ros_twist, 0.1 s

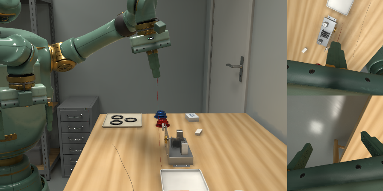R 508 21 966, 0 0 -100, 0 100 0, 110. L 586 389 1102, 10 17 -98, -35 -92 -19, 0. Camera 1301 -84 1232, -84 50 -23, 51 86 0

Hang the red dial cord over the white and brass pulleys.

right_twist: {linear: {x: 0.000, y: 0.000, z: 0.000}, angular: {x: 0.00, y: 0.00, z: 0.00}}
right_gripper: {position: 0.110}
left_twist: {linear: {x: 0.033, y: 0.074, z: 0.006}, angular: {x: 0.00, y: 0.00, z: 0.00}}
left_gripper: {position: 0.000}
